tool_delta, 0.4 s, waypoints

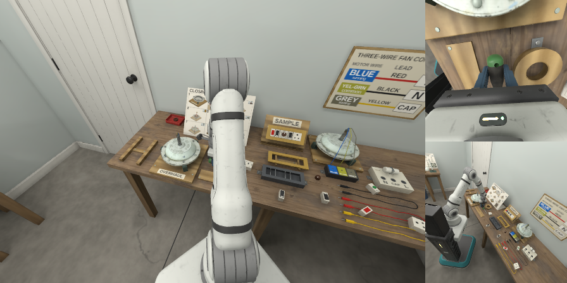R 14 683 583, -1 100 0, 32 0 95, 32. Base. Head -35 43. Camera 706, 0 68 74, 100 0 0

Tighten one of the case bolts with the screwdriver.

R483522441500500556468 B500500500
